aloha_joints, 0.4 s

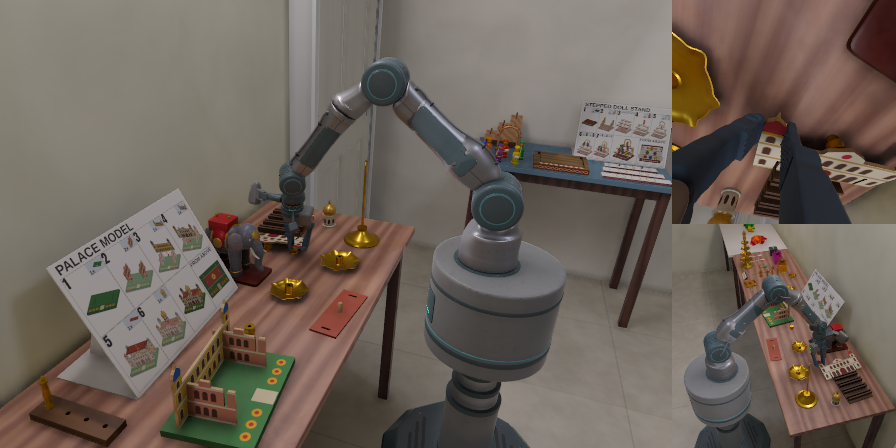R joints 5 43 102 -26 33 107, 596 -112 41, 6 -25 -97, 100 0 6, 26. Torso joints 151. Base. Camera 222 1246 778, 16 -89 -43, -98 -19 3
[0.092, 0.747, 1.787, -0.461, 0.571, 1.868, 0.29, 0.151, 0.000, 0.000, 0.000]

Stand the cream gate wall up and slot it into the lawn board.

[0.106, 0.693, 1.789, -0.388, 0.606, 1.789, 0.00, 0.151, 0.000, 0.000, 0.000]
